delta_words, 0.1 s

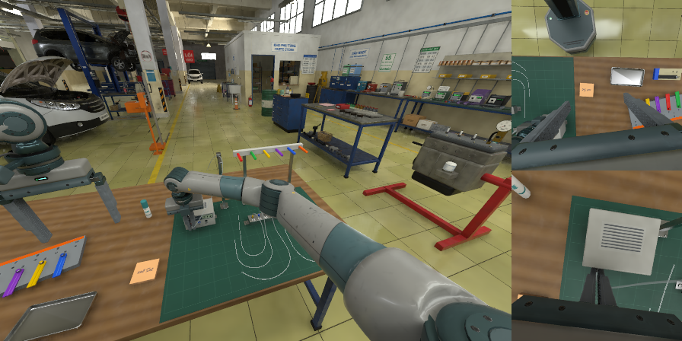R -272 579 537, -3 99 12, 96 0 29, 6. L -430 336 313, 0 100 0, -90 0 -44, 128. Camera 620, 0 49 87, 100 0 0

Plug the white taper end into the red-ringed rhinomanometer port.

R left 2 down 1 away 9 tipaway 0 close 6 L down 1 away 1
